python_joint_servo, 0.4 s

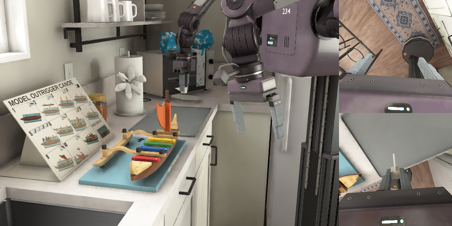R joints 4 131 -38 129 -41 14 -6, 288 -449 184, 1 0 -100, -81 -58 0, 19. L joints 132 50 -142 105 -80 23 144, 426 348 233, -18 12 -98, 19 -97 -16, 110. Torso joints 891. Base. Camera 904 1062 487, -33 -91 -25, -94 34 0
right.servo_j([0.066, 2.282, -0.662, 2.245, -0.710, 0.246, -0.104])
right.gripper.move(0.019)
left.servo_j([2.301, 0.865, -2.477, 1.825, -1.393, 0.398, 2.519])
left.gripper.move(0.110)
torso.move(0.891)
base.move(0.000, 0.000, 0.000)

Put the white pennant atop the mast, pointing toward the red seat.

right.servo_j([-0.080, 2.307, -0.305, 2.288, -0.785, 0.308, -0.365])
right.gripper.move(0.015)
left.servo_j([2.301, 0.866, -2.477, 1.826, -1.393, 0.398, 2.519])
